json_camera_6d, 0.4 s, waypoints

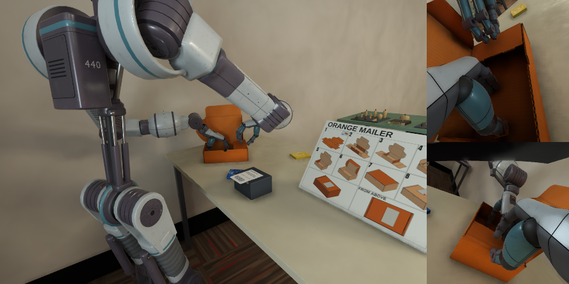R 186 -4 1276, -30 90 32, -95 -32 0, 26, tips 22 37 151, 29 81 153, 6 85 153. L 30 73 1324, 9 95 31, -93 19 -30, 76, tips 21 -9 153, 29 -106 154, 6 -104 154. Base. Camera 481, -9 -95 -29
{"right": {"position": [0.186, -0.004, 1.276], "rotation": [-0.100, 0.303, -0.948, -0.949, -0.316, -0.001], "gripper": 0.026, "thumb": [0.022, 0.037, 0.151], "index": [0.029, 0.081, 0.153], "middle": [0.006, 0.085, 0.153]}, "left": {"position": [0.030, 0.073, 1.324], "rotation": [0.345, 0.265, -0.901, -0.935, 0.186, -0.303], "gripper": 0.076, "thumb": [0.021, -0.009, 0.153], "index": [0.029, -0.106, 0.154], "middle": [0.006, -0.104, 0.154]}, "base": [0.000, 0.000, 0.000]}

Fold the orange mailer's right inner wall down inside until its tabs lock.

{"right": {"position": [0.184, 0.002, 1.276], "rotation": [-0.081, 0.300, -0.951, -0.957, -0.291, -0.011], "gripper": 0.052, "thumb": [0.021, 0.021, 0.153], "index": [0.030, 0.094, 0.155], "middle": [0.006, 0.095, 0.155]}, "left": {"position": [0.029, 0.096, 1.328], "rotation": [0.339, 0.265, -0.902, -0.938, 0.173, -0.302], "gripper": 0.072, "thumb": [0.021, -0.011, 0.154], "index": [0.029, -0.104, 0.154], "middle": [0.006, -0.105, 0.155]}, "base": [0.000, 0.000, 0.000]}
